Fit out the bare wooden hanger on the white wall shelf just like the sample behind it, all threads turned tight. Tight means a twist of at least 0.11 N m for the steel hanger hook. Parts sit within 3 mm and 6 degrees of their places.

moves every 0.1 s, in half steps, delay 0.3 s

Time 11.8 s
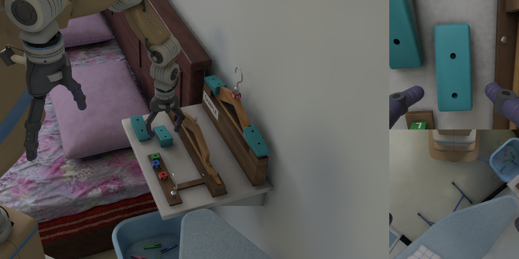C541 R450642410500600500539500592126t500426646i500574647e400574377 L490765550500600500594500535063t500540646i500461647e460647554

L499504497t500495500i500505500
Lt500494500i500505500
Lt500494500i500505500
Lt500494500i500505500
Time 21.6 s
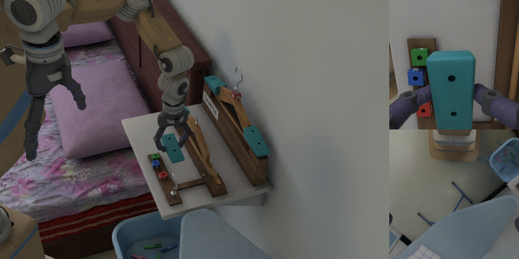C541 R449642410500600500539500592126t500426646i500574647e400574377 L499757519500600500592500538035t500525645i500473646e471649543

L581490454
L589492492
L585494523
L566494531
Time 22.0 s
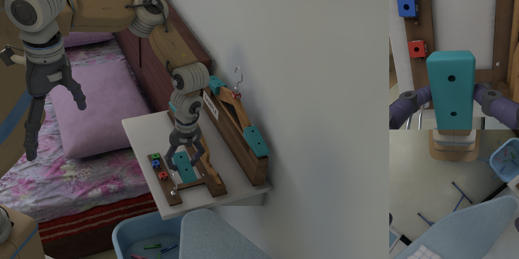C541 R450642410500600500539500592126t500426646i500574647e399574377 L509755501500600500593500537035t500525645i500473646e479651531

L540494524
L519494513
hold
hold
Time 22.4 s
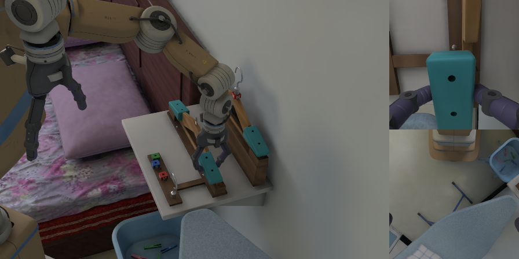C541 R450642410500600500539500592126t500426646i500574647e399574377 L527755503499600499593501537035t500525645i500473646e484653517

hold
hold
hold
L494496500
L491496501
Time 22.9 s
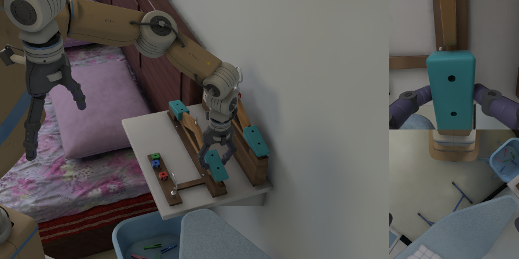C541 R449642410500600500539500592126t500426646i500574647e399574377 L530754505500600500593500537035t500525645i500473646e484654514

hold
hold
hold
hold
L493498502
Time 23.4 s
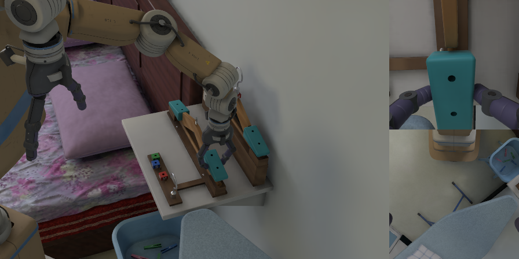C541 R450642410500600500539500592126t500426646i500574647e399574377 L529755505500600500593500537035t500525645i500473646e484654515

L492502504
L494506504500502500500
L496506501
L496506499
L494506498
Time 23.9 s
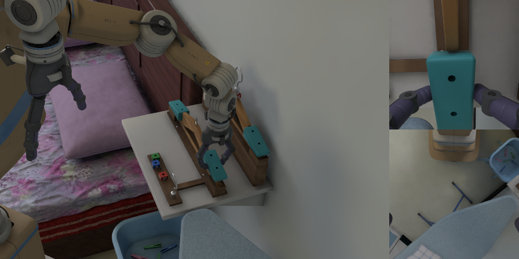C541 R450642410500600500539500592126t500426646i500574647e399574377 L529756506500600500593500537035t500525645i500473646e484654515

L494506500
L494506500
L494506498
L496506499
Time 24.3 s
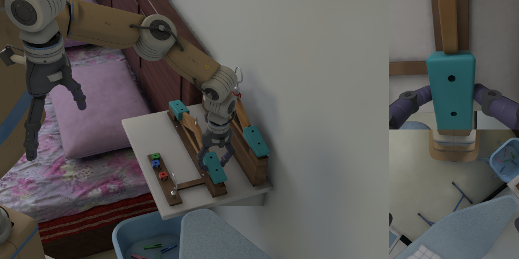C541 R450642410500600500539500592126t500426646i500574647e399574377 L529758506500600500593500536035t500525645i500473646e484656514

L496504501
hold
L494494498
hold
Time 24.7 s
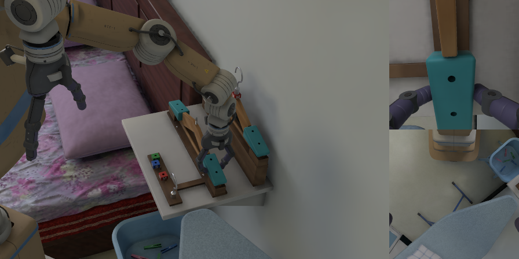C541 R449642410500600500539500592126t500426646i500574647e399574377 L529760506500600500593500537035t500525645i500473646e483658512

hold
hold
hold
hold
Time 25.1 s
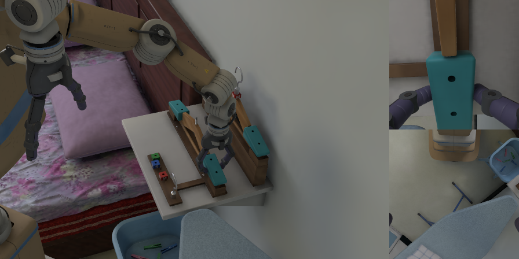C541 R450642410499600500539501592126t500426646i500574647e399574377 L529760506500600500593500536035t500525645i500473646e483658512

L494496500t500484495i500524492
Lt500499500i500501500
Lt500502500i500498500
Lt500504500i500497500
Lt500508500i500494500
Lt500509500i500493500
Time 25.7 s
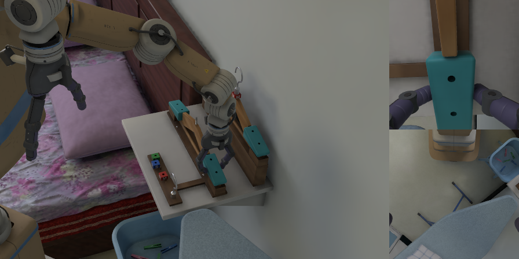C541 R449642410500600500539500592126t500426646i500574647e399574377 L529760506500600500593500537037t500525645i500472646e483658512

Lt500506500i500496500
hold
L494484498
L494464498
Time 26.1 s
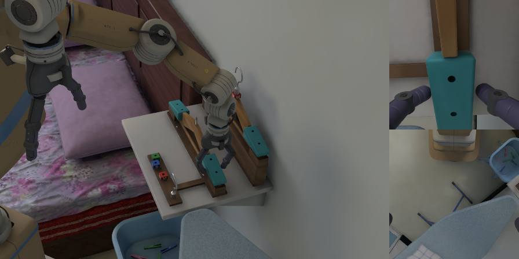C541 R450642410500600500539500592126t500426646i500574647e399574377 L529760506500600500593500536050t500533646i500467647e483658512

L485444501
L468428500500498500500
L444440502
L417478502500496500500
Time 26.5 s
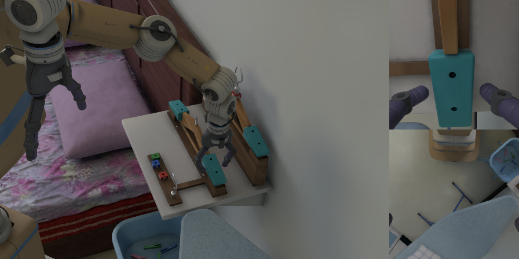C541 R450642410500600500539500592126t500426646i500574647e399574377 L529757506500600500593500537054t500535645i500465646e484655514

L403514501
L401534500499496502500
L404542501
L411542502499498502500
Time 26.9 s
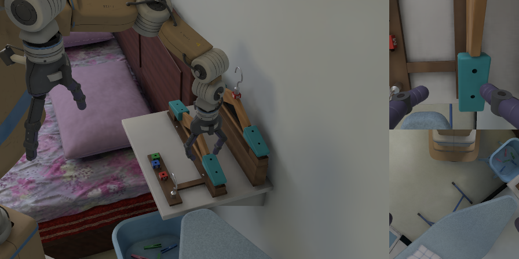C541 R449642410500600500539500592126t500426646i500574647e399574377 L516748506501600500592499539054t500535645i500465646e477648534

L424534500
L445522500
L466512501
hold
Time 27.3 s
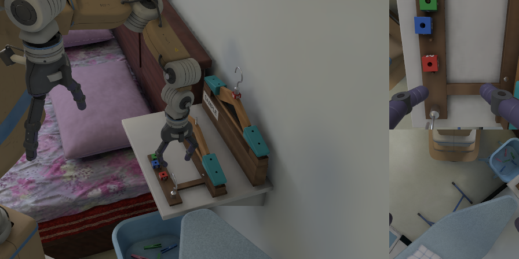C541 R450642410500600500539500592126t500426646i500574647e400574377 L498756507500600500592500540054t500535645i500465646e473651540

hold
hold
hold
hold
